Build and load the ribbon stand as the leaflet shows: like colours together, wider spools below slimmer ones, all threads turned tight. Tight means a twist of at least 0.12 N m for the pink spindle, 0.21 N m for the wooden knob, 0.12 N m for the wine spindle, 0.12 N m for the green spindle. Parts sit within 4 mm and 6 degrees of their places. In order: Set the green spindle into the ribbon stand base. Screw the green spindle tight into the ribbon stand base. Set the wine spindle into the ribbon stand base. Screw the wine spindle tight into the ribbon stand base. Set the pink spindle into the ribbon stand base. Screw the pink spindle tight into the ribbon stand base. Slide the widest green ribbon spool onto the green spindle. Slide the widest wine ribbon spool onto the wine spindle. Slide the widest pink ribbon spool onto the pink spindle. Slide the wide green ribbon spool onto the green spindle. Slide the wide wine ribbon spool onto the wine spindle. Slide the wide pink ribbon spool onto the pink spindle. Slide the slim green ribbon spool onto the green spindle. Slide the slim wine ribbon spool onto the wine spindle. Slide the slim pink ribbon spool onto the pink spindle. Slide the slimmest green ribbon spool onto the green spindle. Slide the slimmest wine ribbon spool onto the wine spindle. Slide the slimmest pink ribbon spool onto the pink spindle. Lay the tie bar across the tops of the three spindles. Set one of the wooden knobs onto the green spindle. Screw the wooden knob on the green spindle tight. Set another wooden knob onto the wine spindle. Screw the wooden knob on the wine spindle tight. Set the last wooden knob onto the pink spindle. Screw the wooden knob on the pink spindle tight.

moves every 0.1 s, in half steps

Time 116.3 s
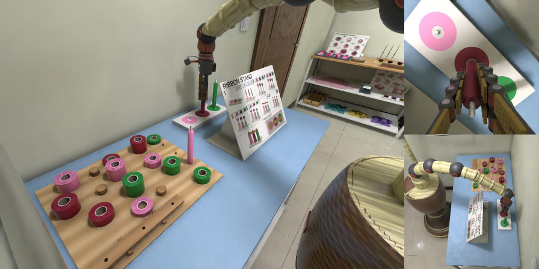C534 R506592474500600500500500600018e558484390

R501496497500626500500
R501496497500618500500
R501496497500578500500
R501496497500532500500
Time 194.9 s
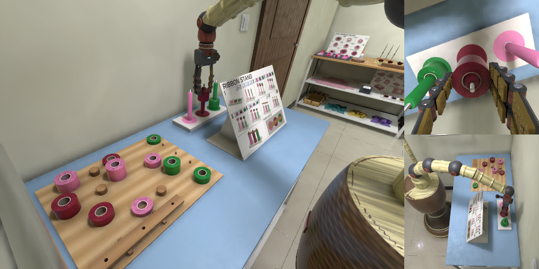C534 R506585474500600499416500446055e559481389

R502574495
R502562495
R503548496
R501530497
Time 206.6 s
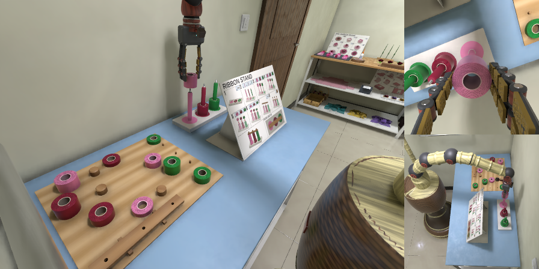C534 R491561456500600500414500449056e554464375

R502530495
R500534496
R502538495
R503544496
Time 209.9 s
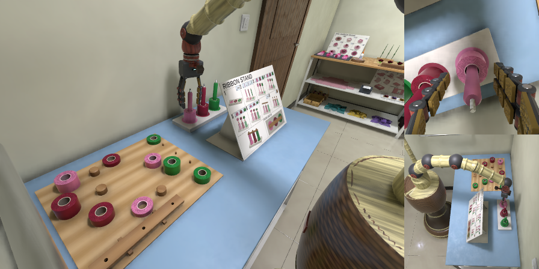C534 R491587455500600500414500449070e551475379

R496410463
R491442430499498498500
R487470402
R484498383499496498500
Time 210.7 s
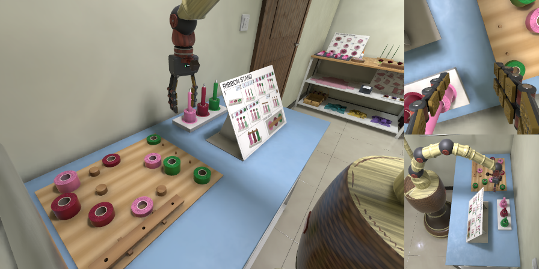C534 R486580420500600501416500446070e552455358

R486536387
R487538389499496498500
R488538390
R491538391498496501500
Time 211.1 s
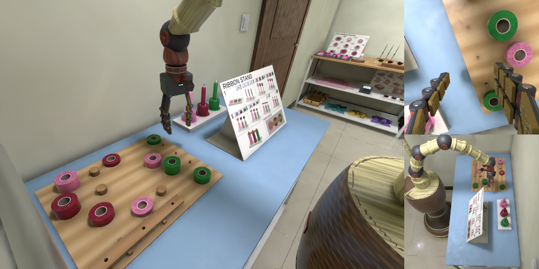C534 R482589397501600501417501444070e548453348

R489534397
R492530411
R494522430
R497514454
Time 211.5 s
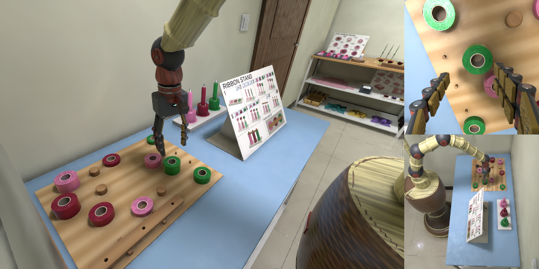C534 R480596378500600501418501443070e545453341

R499508473
R500502488
hold
R502496499
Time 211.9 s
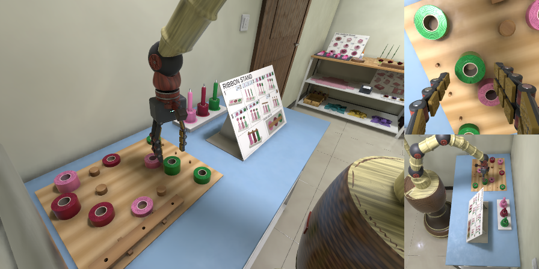C534 R479597374500600500418500443070e545453339

hold
hold
hold
R504496503
R505496504
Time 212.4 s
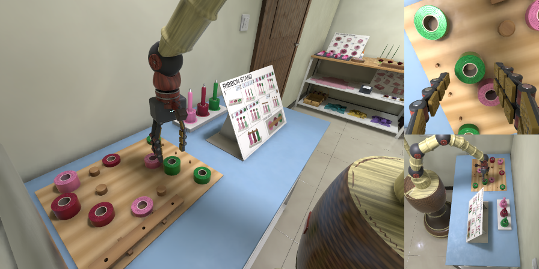C534 R479597374500600500418500443070e545453339

hold
hold
R503498501
hold
R503504501
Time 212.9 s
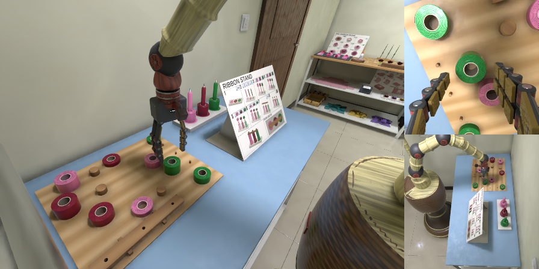C534 R479597375500600500418500443070e545453339

R503514501
R504532500500502500500
R504548500
R504548500500502500500
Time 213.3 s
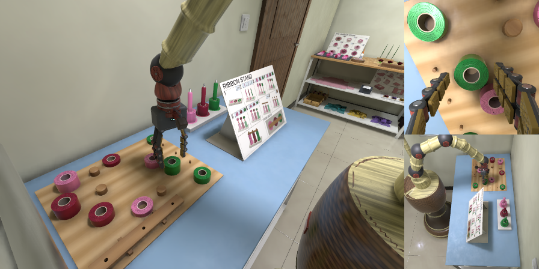C534 R480605375500600500417500444070e542457341

R503534501
R503520501501500502478
R504510500
R504504500500500500500
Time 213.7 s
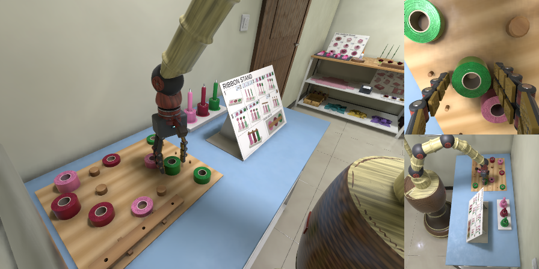C534 R480610375500600500417500444069e540461342

hold
hold
hold
hold
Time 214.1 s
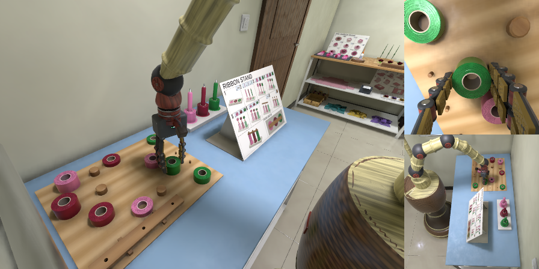C534 R480610375500600500417500444056e540461342

hold
hold
R503476501500500500490
R503454505
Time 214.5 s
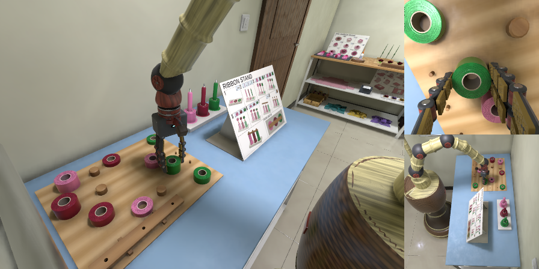C534 R480608375500600500417500444055e540460342

R509426525
R520416548
R527418574
R534430591
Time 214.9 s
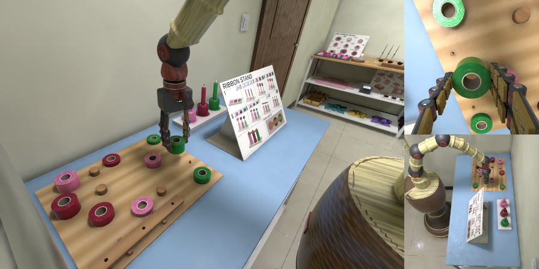C534 R484592386500600500417500444055e548452343

R536444599
R536450603
R539456604
R537456605
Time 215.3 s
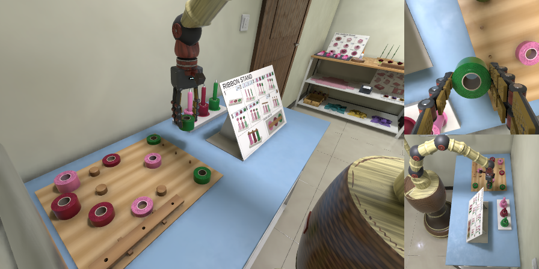C534 R491583407500600500417500444055e554450351

R539456604
R537456605
R539456604
R539458604
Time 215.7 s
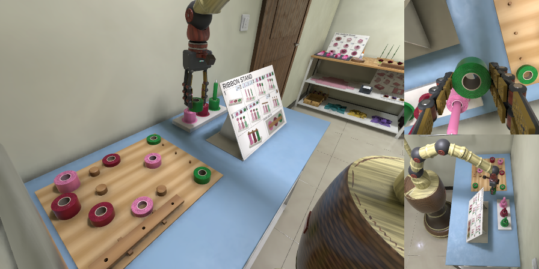C534 R499574428500600499417500444055e559451360

R538458602
R538458602
R538458602
R538458602
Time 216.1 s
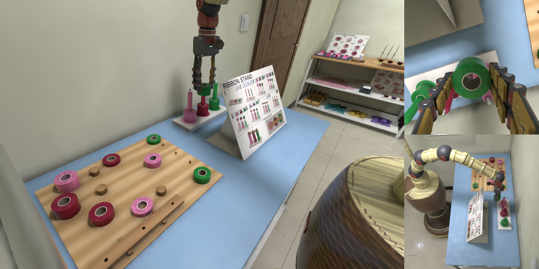C534 R506566450500600499417500444055e562455370

R536458603
R536456603
R535458602
R537464601
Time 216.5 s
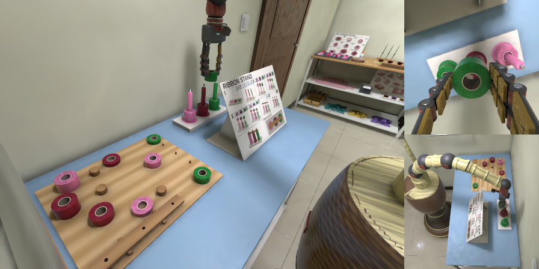C534 R514558472500600499417500444055e565463382

R537474601
R535488597
R528510576
R522528552
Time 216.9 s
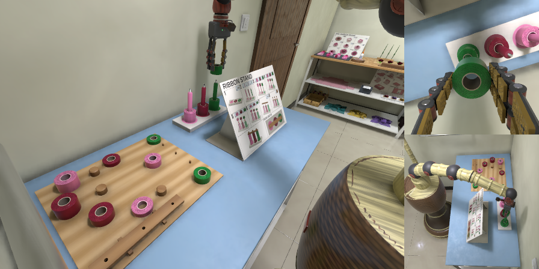C534 R520557489500600499417500444055e567479395

R511530524503500501500
R505520504
R502508495
hold
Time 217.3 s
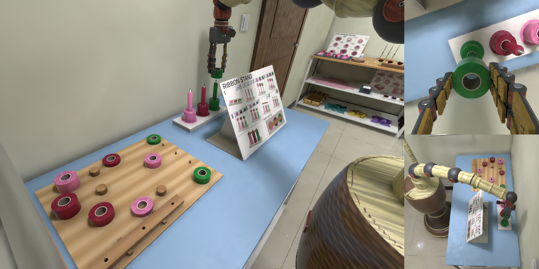C534 R521562492500600500417500445055e567484397

hold
hold
hold
hold
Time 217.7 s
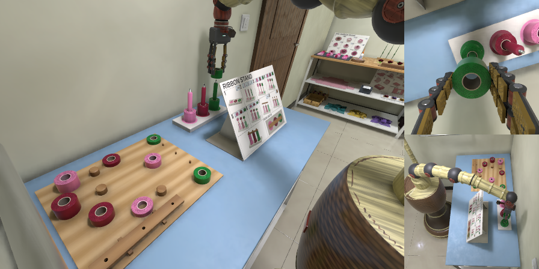C534 R521563493500600500417500445055e567484397

R501496493
R500496488
hold
R501494493
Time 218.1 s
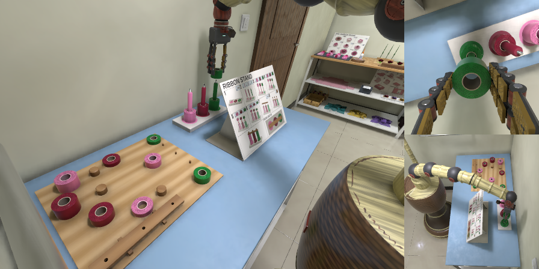C534 R521563492500600500417500444055e567483397

hold
hold
R502508495
R503520494
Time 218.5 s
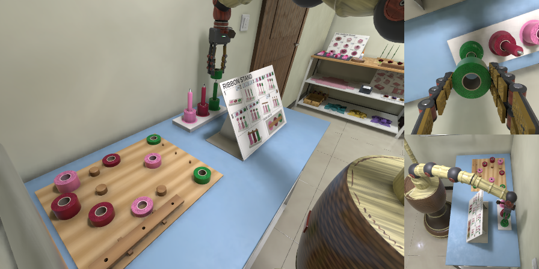C534 R521564492500600500417500445055e567484397

R502534492
R502538495
R502548495
R502554495
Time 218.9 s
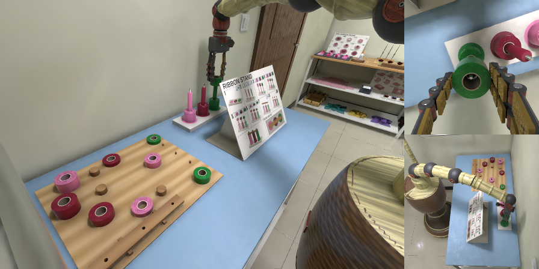C534 R521574492500600500417500445055e566486398

R502568495
R502574495
R502570495
R503552496
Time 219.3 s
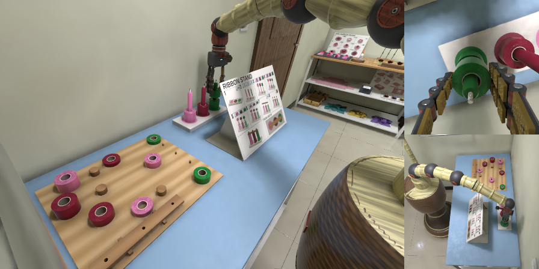C534 R521589492500600500417500445055e566493399

R503530496
R503518494
hold
hold
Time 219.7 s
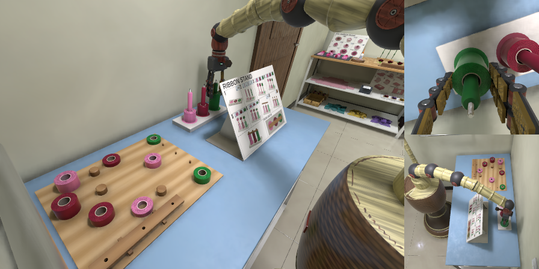C534 R521592491500600500417500445055e566495399

R501498497
hold
R501498497500500500515
hold
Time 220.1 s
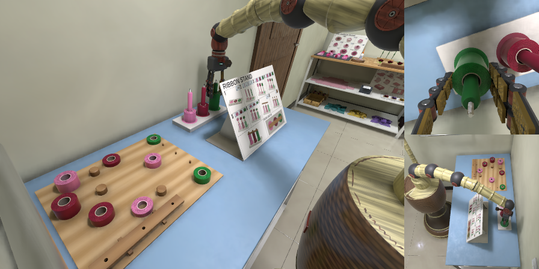C534 R521592491501600500417500445055e565496400

hold
hold
hold
R502494495
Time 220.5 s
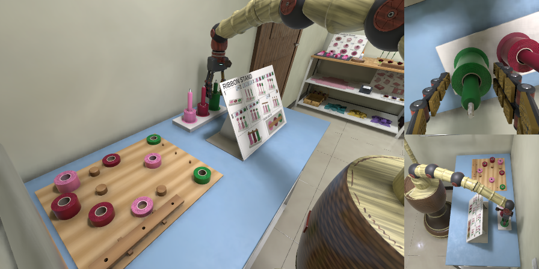C534 R521593492500600500417500445071e565496400

hold
hold
hold
hold
R501476497
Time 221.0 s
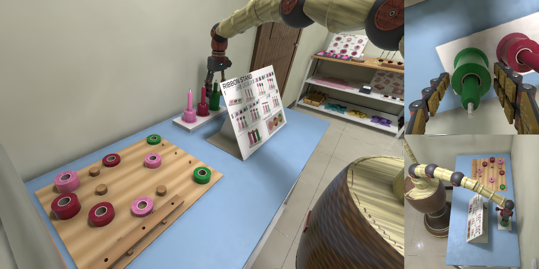C534 R521593491500600500417500445070e565495400

R501450497
R501412497
R501394490
R493388483
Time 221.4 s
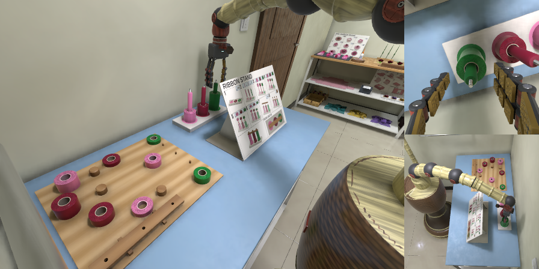C534 R521576491500600500417500444070e566488398

R482404467
R463432441
R448456417
R438478399500498500500
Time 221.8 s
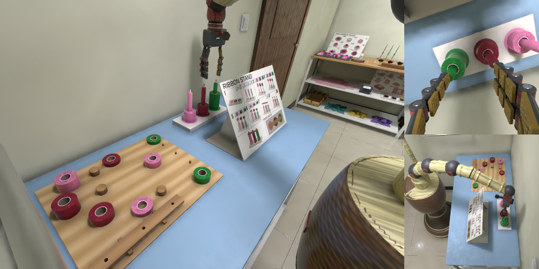C534 R512564479500600500417500444070e564474390

R439492397
R439504397498496501500
R438512399
R439518401498496501500
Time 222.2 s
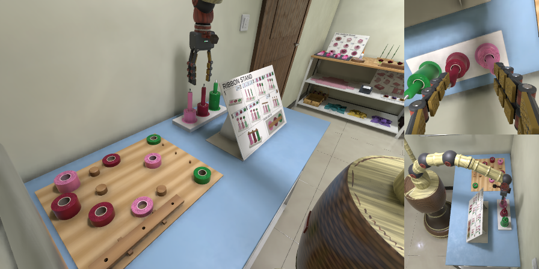C534 R499566458500600500418500443070e559463378

R438520399
R438518399500496500500
R438518399500496500500
R438520399498496501500
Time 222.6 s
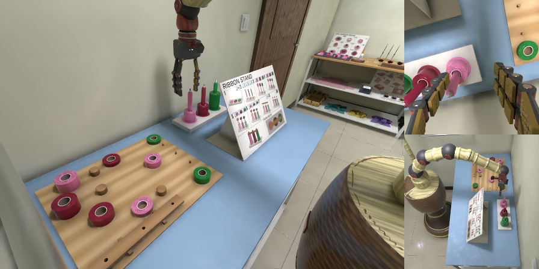C534 R486570438500600501420501441070e553459368

R438520399498496501500
R439520401
R439520401498496501500
R437520402
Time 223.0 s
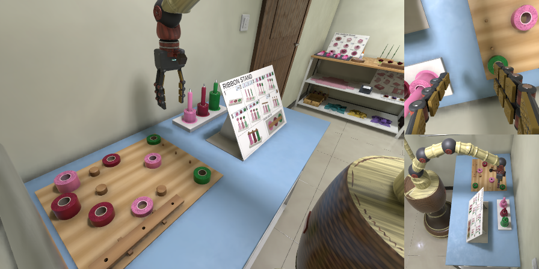C534 R473575418500600500421500438070e547458359

R439520401498496501500
R439522401
R440520403500496500500
R440520403
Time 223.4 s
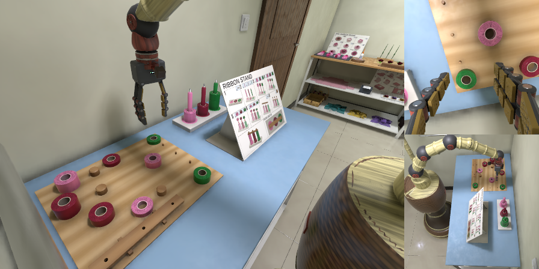C534 R460580398501600501423501437070e539460350

R440520403498496501500
R440522403
R441522405499496503500
R439520406
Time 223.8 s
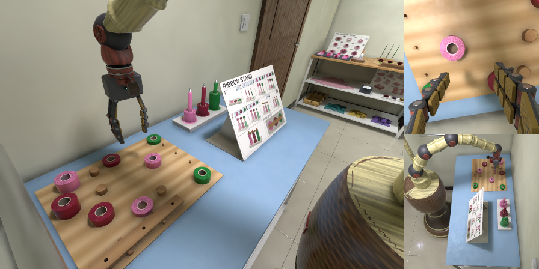C534 R447585378500600501424501435070e531463341

R439518406499496503500
R441520405498496501500
R440522403
R440522403498498501500
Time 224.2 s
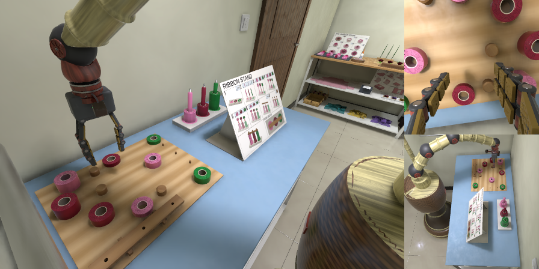C534 R433591359501600500425501434070e523469332

R441522405
R443518408501498502500
R447518411
R453516423499498503500
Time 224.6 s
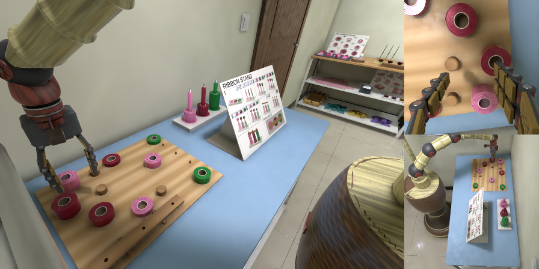C534 R421595340501600501426501433070e515478322

R465512440
R476506461
R487500475
R496498489
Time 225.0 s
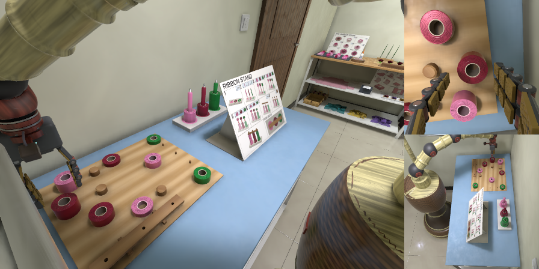C534 R416597332500600500426500432070e511483318

Re493534499
hold
hold
R503508501
